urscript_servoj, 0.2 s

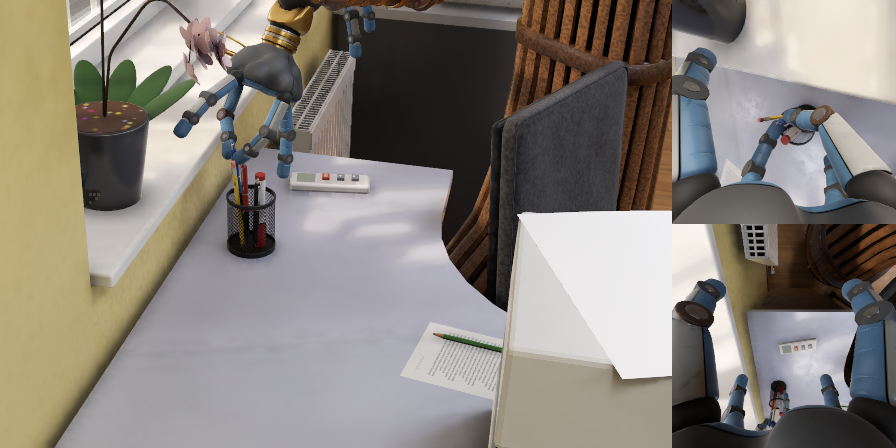R joints 51 57 -101 122 57 -98 -19, 516 -129 245, 0 0 -100, 0 100 0, 195, tips 0 -110 179, 109 0 179, 0 109 179, -109 0 179. L joints -50 36 59 79 -35 -66 91, 852 131 172, 52 15 -84, 17 -98 -6, 5, tips 0 12 178, 119 0 175, 0 -13 178, -119 0 175. Torso joints 511. Camera 1607 1507 892, -50 -72 -48, -83 55 4
servoj([0.8925, 1.0034, -1.7614, 2.1236, 0.9896, -1.7178, -0.3289]) # right
rq_move(0) # right
set_thumb([0.000, -0.110, 0.179]) # right
set_index([0.109, 0.000, 0.179]) # right
set_middle([0.000, 0.109, 0.179]) # right
set_ring([-0.109, 0.000, 0.179]) # right
servoj([-0.8688, 0.6299, 1.0339, 1.3787, -0.6080, -1.1444, 1.5862]) # left
rq_move(248) # left
set_thumb([0.000, 0.012, 0.178]) # left
set_index([0.119, 0.000, 0.175]) # left
set_middle([0.000, -0.013, 0.178]) # left
set_ring([-0.119, 0.000, 0.175]) # left
set_torso([0.511])

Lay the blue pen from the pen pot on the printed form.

servoj([-0.9004, 0.6136, 1.0389, 1.4599, -0.5960, -1.2044, 1.5696]) # left
rq_move(255) # left
set_thumb([0.000, 0.006, 0.174]) # left
set_index([0.116, 0.000, 0.177]) # left
set_middle([0.000, -0.002, 0.172]) # left
set_ring([-0.117, 0.000, 0.176]) # left
